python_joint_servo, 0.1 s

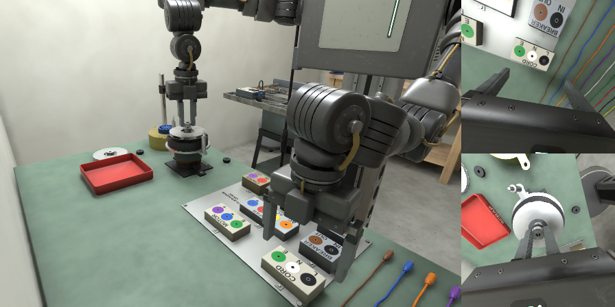R joints 99 49 -116 116 -70 -3 89, 451 -339 1010, 0 0 -100, -92 40 0, 23. L joints 42 -9 0 67 -19 -110 24, 640 153 959, 0 0 -100, 0 100 0, 110. Torso joints 863. Base. Camera 956 278 1253, -69 -60 -40, -67 74 3
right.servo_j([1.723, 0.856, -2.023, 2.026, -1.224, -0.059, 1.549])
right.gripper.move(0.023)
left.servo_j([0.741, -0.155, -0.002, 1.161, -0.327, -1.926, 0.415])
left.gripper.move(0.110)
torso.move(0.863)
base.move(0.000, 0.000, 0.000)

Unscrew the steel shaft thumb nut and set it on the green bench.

right.servo_j([1.727, 0.856, -2.030, 2.024, -1.218, -0.057, 1.066])
right.gripper.move(0.000)
left.servo_j([0.741, -0.155, -0.003, 1.160, -0.327, -1.925, 0.415])
